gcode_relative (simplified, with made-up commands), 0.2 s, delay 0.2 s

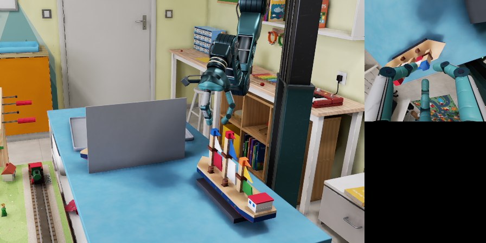R 231 465 219, -6 16 -99, -55 -83 -10, 40, tips 0 -28 153, 24 14 152, -24 14 153. Base. Camera 289 1635 624, 3 -94 -34, -100 -5 3

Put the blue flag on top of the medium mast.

G91 G1 X-5.3 Y-8.4 Z37.9 A0.9 B-0.6 C0.0 S83.0
M100 (thumb) 0.0 -8.7 0.1
M100 (index) 7.3 4.2 -0.4
M100 (middle) -7.5 4.5 0.0
